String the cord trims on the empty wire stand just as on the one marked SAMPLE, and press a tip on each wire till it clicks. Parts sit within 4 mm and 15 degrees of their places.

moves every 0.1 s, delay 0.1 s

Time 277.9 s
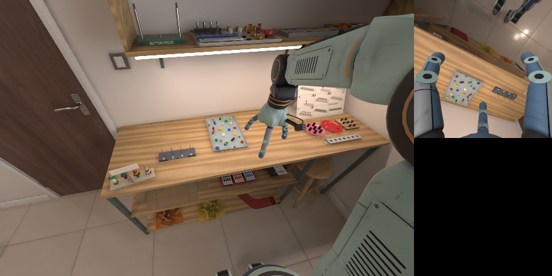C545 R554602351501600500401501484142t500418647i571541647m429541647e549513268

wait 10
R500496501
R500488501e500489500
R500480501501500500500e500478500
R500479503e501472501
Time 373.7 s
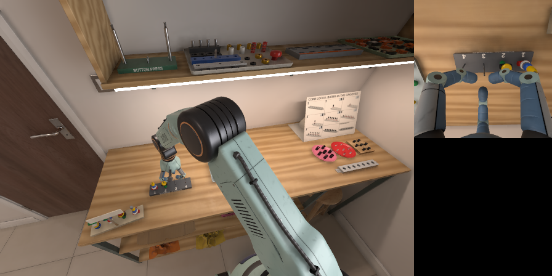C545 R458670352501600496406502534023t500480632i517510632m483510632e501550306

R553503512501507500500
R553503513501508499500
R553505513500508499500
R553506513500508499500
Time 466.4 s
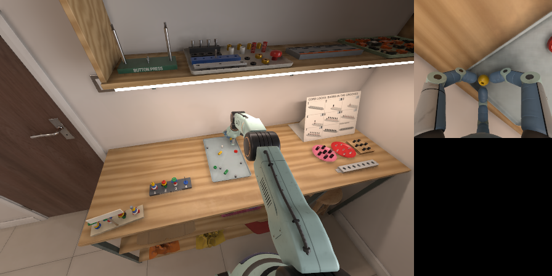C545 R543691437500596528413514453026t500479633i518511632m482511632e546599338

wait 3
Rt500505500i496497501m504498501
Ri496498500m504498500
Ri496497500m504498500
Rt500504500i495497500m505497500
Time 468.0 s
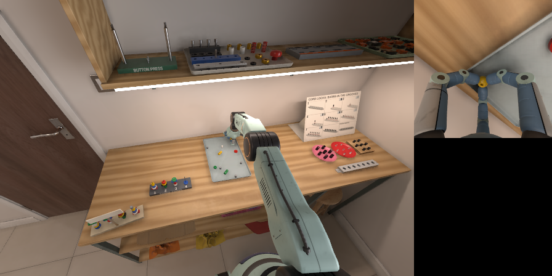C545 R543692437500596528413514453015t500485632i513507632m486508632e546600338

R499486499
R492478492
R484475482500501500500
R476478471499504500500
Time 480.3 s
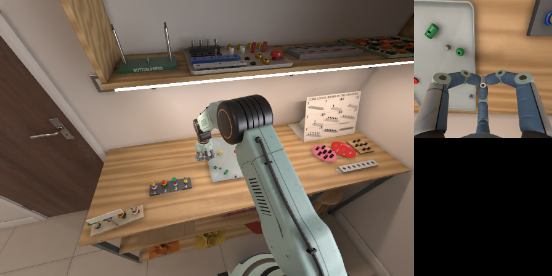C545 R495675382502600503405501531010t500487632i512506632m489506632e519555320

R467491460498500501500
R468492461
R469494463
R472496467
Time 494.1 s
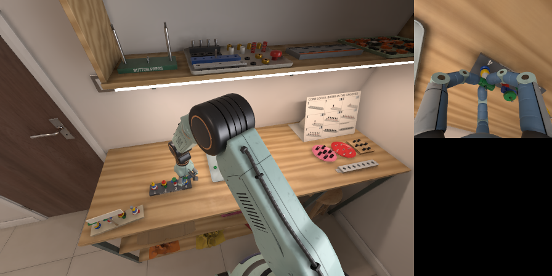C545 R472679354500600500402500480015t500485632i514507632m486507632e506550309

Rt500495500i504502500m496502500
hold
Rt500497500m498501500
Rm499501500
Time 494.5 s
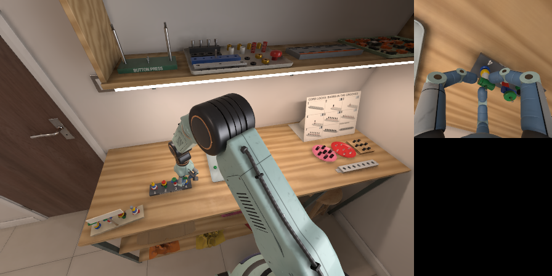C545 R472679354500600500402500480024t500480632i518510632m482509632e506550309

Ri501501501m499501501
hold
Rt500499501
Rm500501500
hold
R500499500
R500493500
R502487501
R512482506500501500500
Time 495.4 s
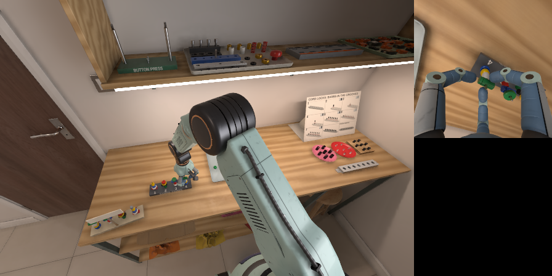C545 R472678354500600500402500480027t500479633i519510633m482511633e506549309

R523481512500503500500
R535491518500507500500
R543504522500512500500
R546511524499516500500
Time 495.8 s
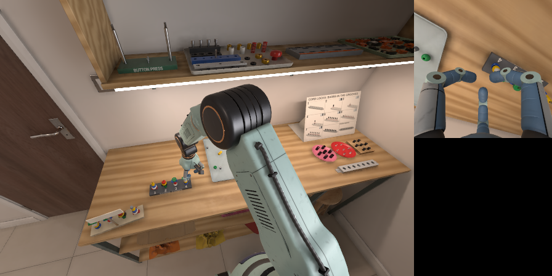C545 R482671359500600501401500486027t500479633i519510633m482511633e513545309

R547511525500518500500
R546510524500519500500
R546511523500519500500
R543510522500515500500
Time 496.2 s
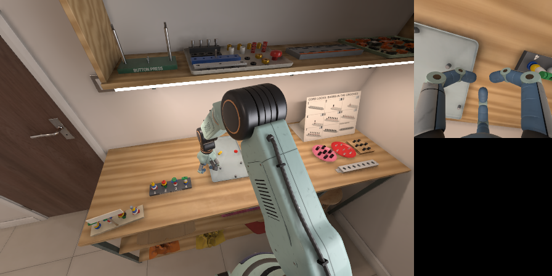C545 R502676369499600500401499512027t500479633i519510633m482511633e523548316

R538508520501512499500
R529507514501508499500
R517504509500504500500
R508502504500502500500
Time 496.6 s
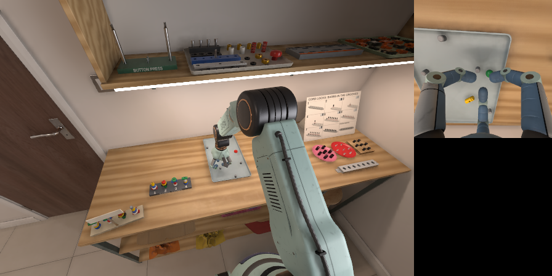C545 R518680377500600500405500530027t500479633i519510633m482511633e531551321

hold
R500500500
hold
hold
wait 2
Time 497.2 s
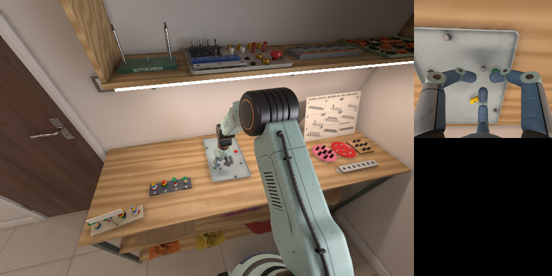C545 R520680378499600500405500531027t500479633i519510633m482511633e533552322

R499504500
R499509500
R499515500
R500518500
R500518500
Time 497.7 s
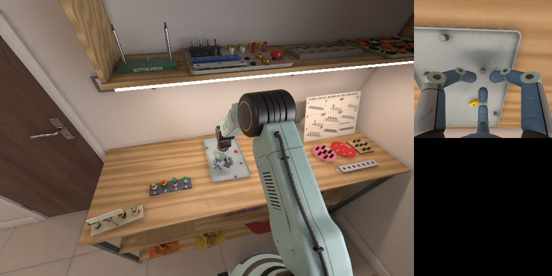C545 R520684378500600500405500531027t500479633i519510633m482511633e532555324

R500516501
R500513500
R500510500
hold
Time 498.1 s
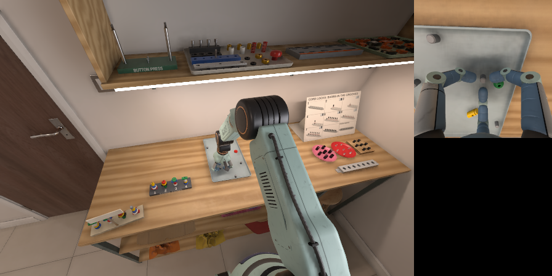C545 R520691378500600500405500531027t500479633i519510633m482511633e532559326

R500502500
hold
hold
Rt500505500i496498500m504497500
hold
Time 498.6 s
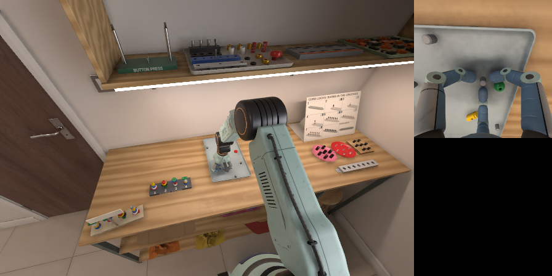C545 R520692378499600500405500531027t500479633i519510633m482511633e532560327

Rt500505500i495498500m504497500
Rt500504500i495498500m505498500
Rt500504500i496497500m505498500
Rt500504500i496497500m505498500
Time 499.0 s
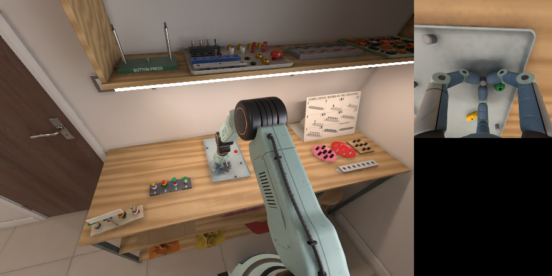C545 R520692378499600500405500531014t500485633i513508633m487507633e532560327

Rt500505500i496497500m504497500
Rt500501499i498499499m501499499
Rt500503497i495497496m505497496
Rt500506494i491495492m509495492
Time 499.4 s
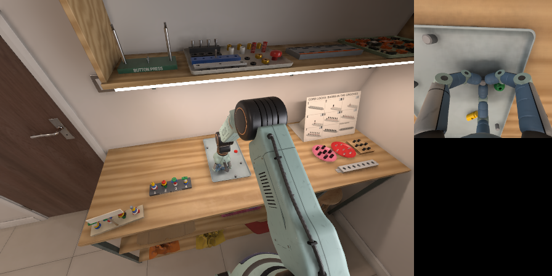C545 R520692378499600500405500531009t500487633i511506633m489506633e532560327

Rt500507495i490495492m510494492
Rt500506496i491495493m509495493
hold
hold
R500494500
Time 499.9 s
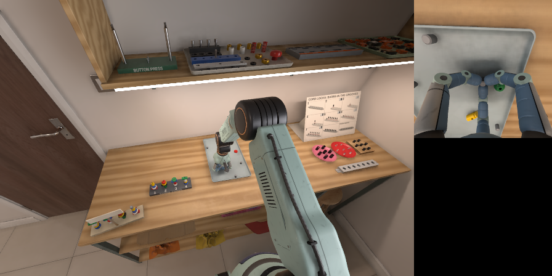C545 R520692378499600500405500531007t500488632i510506632m490506632e532560327

R498486499
R491477496
R481472493
R469475488
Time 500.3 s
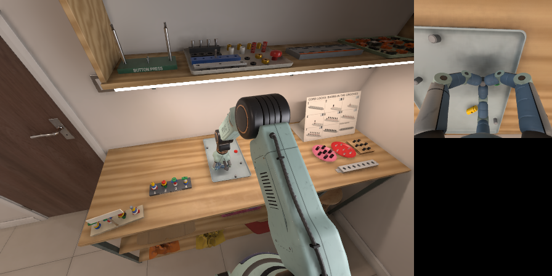C545 R518687377499600500405499531007t500488632i510506632m490506632e531556324

R458482484
R454486483
R454486483
R453485482
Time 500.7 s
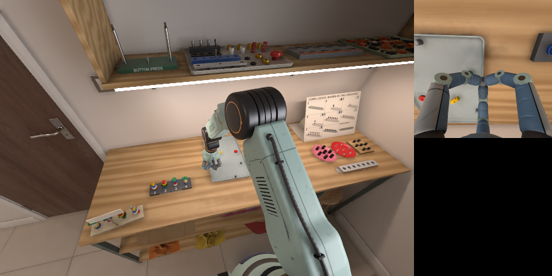C545 R502678372500600500405500532007t500488632i510506632m490506632e523550318

R453486482
R453489483i492496495m508493494
R453492482
R453496482
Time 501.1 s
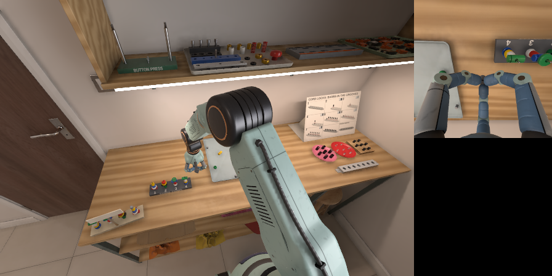C545 R481672364500600500405500531007t500488632i509505631m491507632e513547311

R452498482
R452499482
R451499482
R452500482
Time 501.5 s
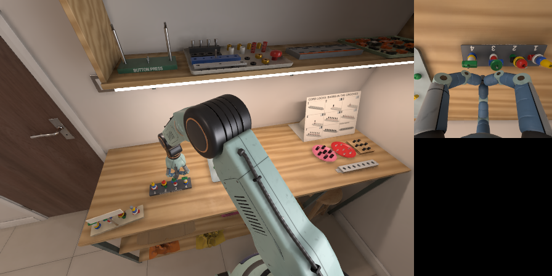C545 R461671356500600500405500532007t500488632i509505632m491506632e502550307

R453500482
R455500483
R460500485
R471500489
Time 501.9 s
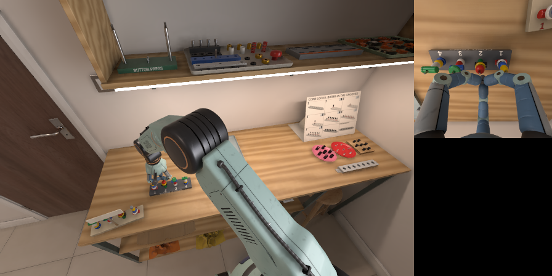C545 R440670349500600500405500532007t500488632i509505632m491506632e492556302

R482500493
R492500497i493496495m508492493
hold
hold
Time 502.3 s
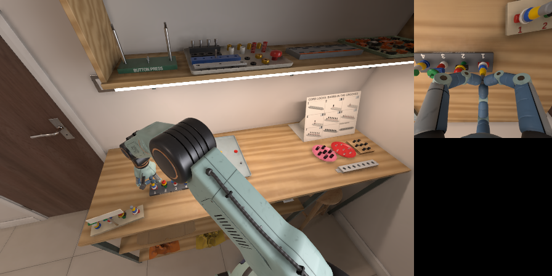C545 R431670346500600500405500532007t500488632i509505632m491506632e487559300

hold
hold
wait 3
R499502501
R499503501
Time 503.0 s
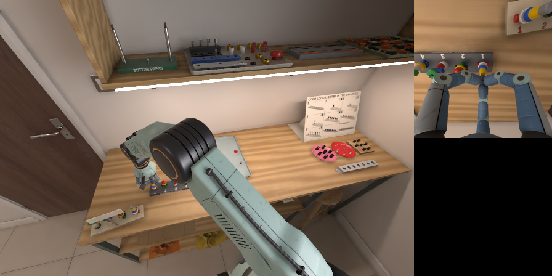C545 R431670346499600500405499532007t500488632i509505632m491506632e488559300

R500504500
R500503500
R500504500
Rt500505497i497498498m505493495
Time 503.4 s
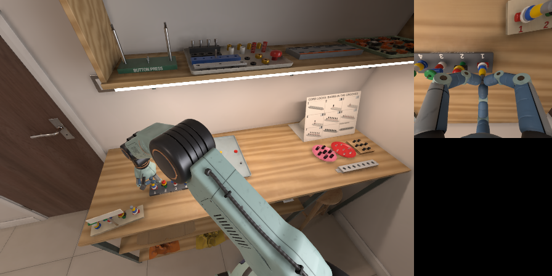C545 R431672346499600500405499532007t500488632i509505632m490506632e487560301

hold
hold
R500500500t500505496m506494494
R500502500i496497497m507494494
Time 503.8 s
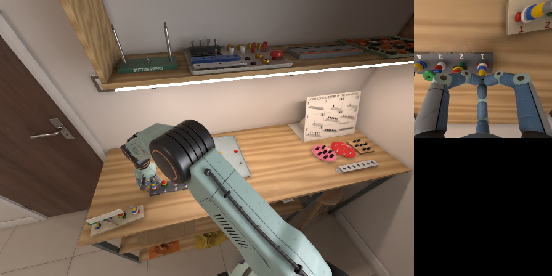C545 R431673346499600500405499532006t500488632i509505632m490504632e487560301

R500503500
R500503500
R500504500t500506496i495496496m508494493
R500505500t500507495i494496495m509493492
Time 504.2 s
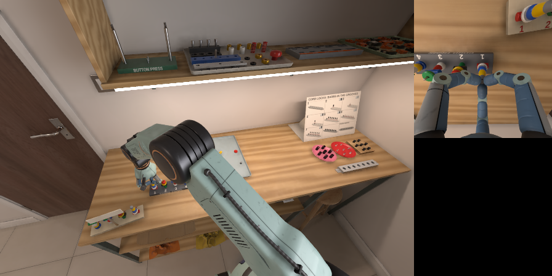C545 R431673346499600500405499532007t500488632i509505632m490504632e487561301

R500506500t500508495i493495495m510493492
R500507500
R501507500
R500500500
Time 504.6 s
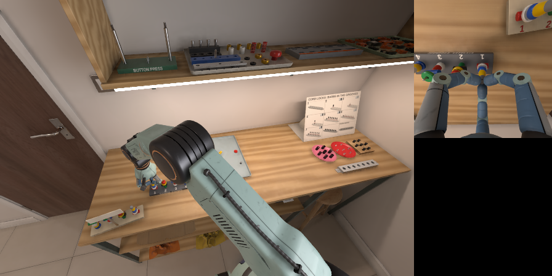C545 R431673346499600501405499532007t500487632i509505631m490504631e486561301

hold
R500501500
hold
hold
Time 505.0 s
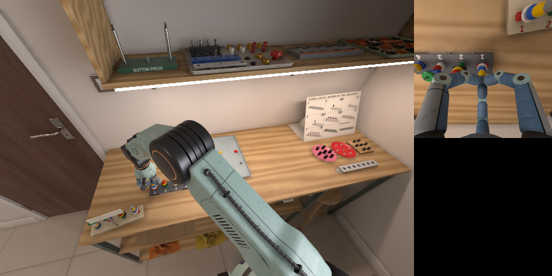C545 R431673346499600500405499532007t500488632i509505632m490505632e487561301

hold
R501500500
R501499500
hold
hold
R500499500
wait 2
Rt500504497i496497497m505496496
Rt500500499i499500500m501500500
Rt500498500i502501500m498501500
R501499500t500495500i504502500m496502500
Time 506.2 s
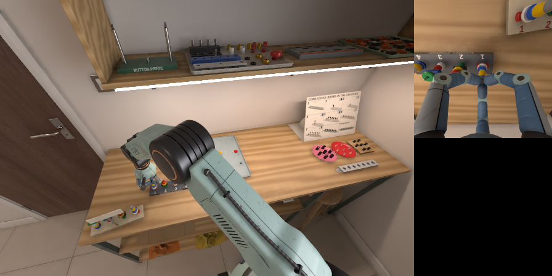C545 R431673346500600500405499532007t500488632i509505632m490505632e487561301

Ri505503500
R500500500m497502500
Rm498502500
hold
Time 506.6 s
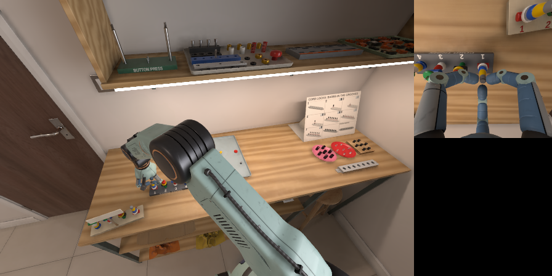C545 R431673346499600500405499532016t500483632i513508632m486507632e487560301

Rm499501501
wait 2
R500494500
R500486500
R501473501
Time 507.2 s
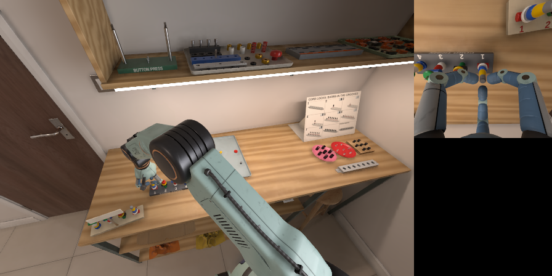C545 R431672346499600500405499532018t500483632i514508632m485508633e487560301

R505466505
R517475517500498500500
R528491529500496500500
R534504536500494500500
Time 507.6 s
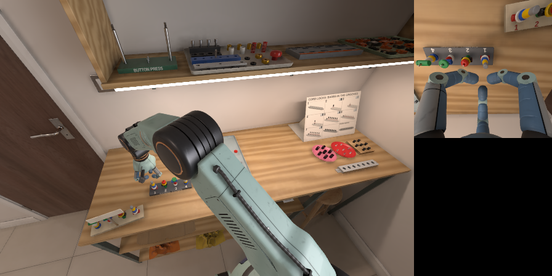C545 R434660349499600501405499530018t500483632i514508632m485508633e492553300

R535510537501493500500
R534512536501491501500
R534511536502490501500
R535511537502490501500
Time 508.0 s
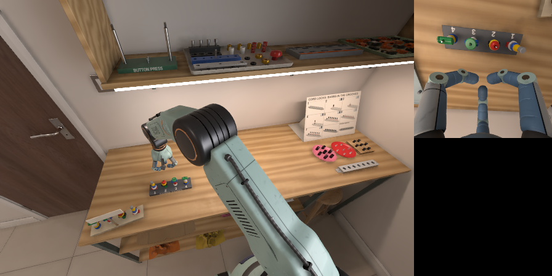C545 R449663364498600501402498520018t500483632i514508632m485508633e499555308

R535511536502489501500
R535512536502489500500
R535511537503488500500
R535512537503488501500
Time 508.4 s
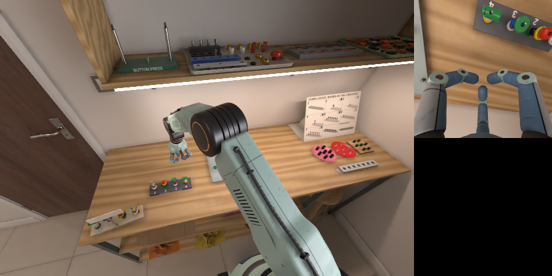C545 R463668378497600502400496506018t500483632i514508632m485508633e506560316

R535512537502489501500
R535512537502489501500
R534511536503490500500
R535511536503491500500
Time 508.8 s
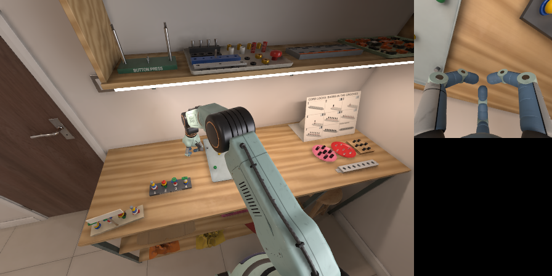C545 R480673396495600504401495486018t500483632i514508632m485508633e514568325

R535512536502491501500
R532511534502492501500
R528510531502494500500
R520507522501496500500
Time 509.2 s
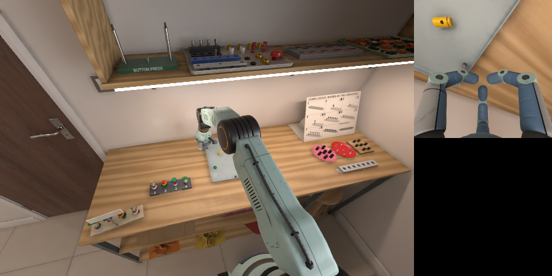C545 R495678411493600506404495473018t500483632i514508632m485508633e523580332

R512504513501498500500
R506502506
hold
hold
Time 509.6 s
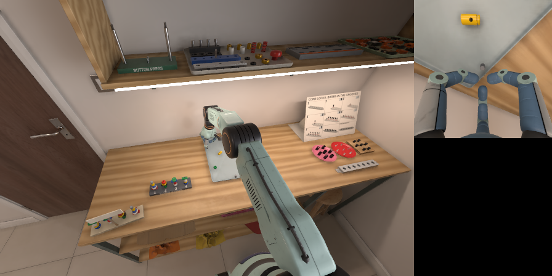C545 R501680418493600507405495469018t500483632i514508632m485508633e526588334

hold
hold
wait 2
R500506501
R500513501
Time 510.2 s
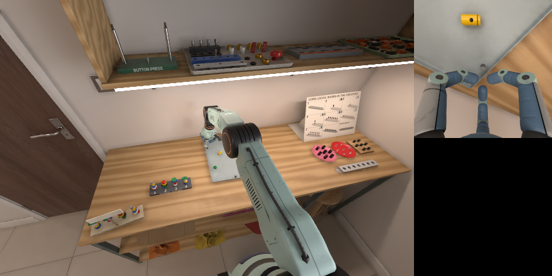C545 R501680418493599507405496469018t500483632i514508632m485508633e526588334

R500519501
R500520501
R500518500
R500514500
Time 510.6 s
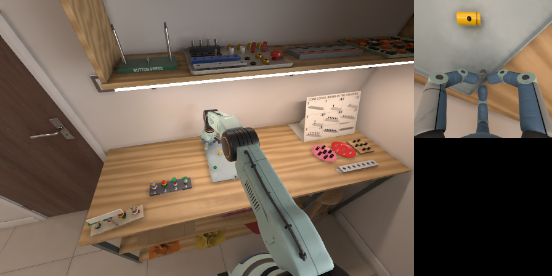C545 R501687418493600507405496469018t500483632i514508632m485508633e526594335

R500508500
hold
hold
hold
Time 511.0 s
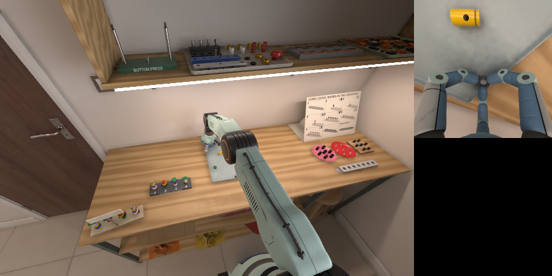C545 R501691418493599507405496469018t500483632i514508632m485508633e526597335

Rt500505501i496498501m505498500
hold
Rt500505500i496497500m505498500
Rt500505500i495497500m505497500
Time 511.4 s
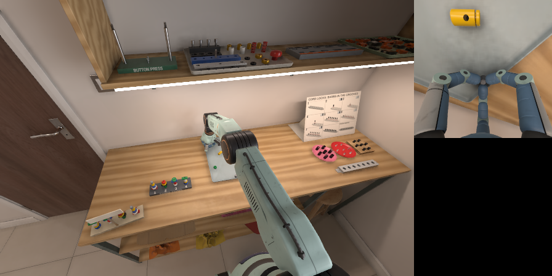C545 R501691418493599507405496469010t500487633i511507633m489507633e526597335

Rt500500499i499499499m501499499
Rt500501498i496498497m503498497
Rt500503497i495497495m505497495
Rt500503498
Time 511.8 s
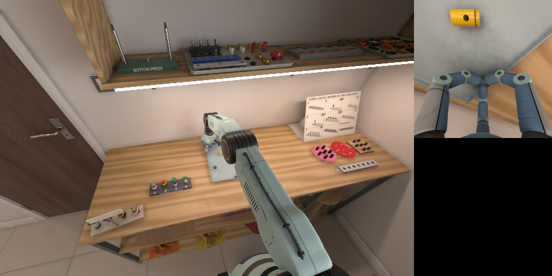C545 R501691418493599507405496469008t500488632i510506633m490506633e526597335

Ri496498497m504498498
hold
hold
R502499499
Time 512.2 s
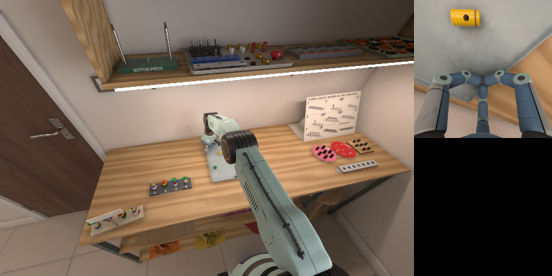C545 R501691418493599507405496469007t500488632i510506632m490505632e526597335

R506497497
R511497494
R514499493
R511502494
